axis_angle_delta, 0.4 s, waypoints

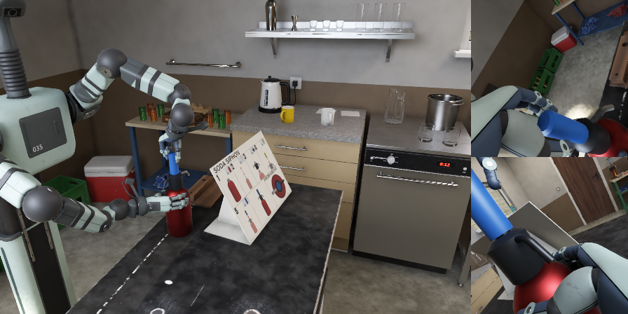R 446 207 159, 0 99 -14, 100 0 -1, 74, tips 14 -1 105, 20 82 106, 5 89 105, -9 92 102. L 450 213 295, -1 0 -100, 92 -40 -1, 36, tips 12 -15 104, 20 -64 105, 5 -64 105, -9 -34 54. Base. Camera 1128 -721 788, -39 83 -40, 91 42 -2

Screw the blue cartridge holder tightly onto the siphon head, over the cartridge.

right position: 0.0 0.0 -0.6; rotation: -0.94 -0.32 0.10 0.6; gripper: 5.9; thumb: -0.8 3.3 -0.3; index: -0.2 -1.3 0.1; middle: 0.0 -1.1 0.1; ring: 0.1 -0.9 0.2
left position: -0.1 0.1 -0.1; rotation: 0.00 0.00 1.00 45.1; gripper: 3.7; thumb: 0.0 0.0 0.0; index: 0.1 -0.1 0.0; middle: 0.0 0.0 0.0; ring: 0.0 0.0 0.1
base: 0.0 0.0 0.0
